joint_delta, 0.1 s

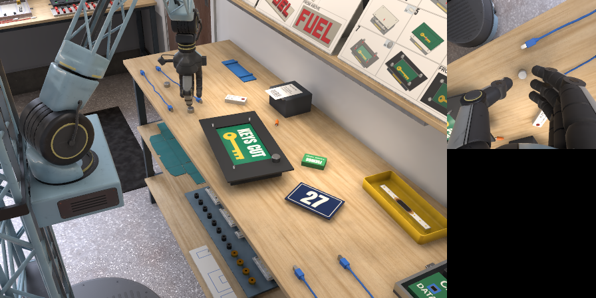R joints -21 34 26 111 -22 41 -5, 516 410 69, -1 0 -100, 41 91 -1, 36, tips 0 -30 176, 30 28 178, 0 28 178, -30 28 178. Torso joints 487. Camera 99 -1019 869, 29 77 -57, 93 -37 -2

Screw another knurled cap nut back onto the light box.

R511512513503482489475499t500500500i500500500m500500500r500501500
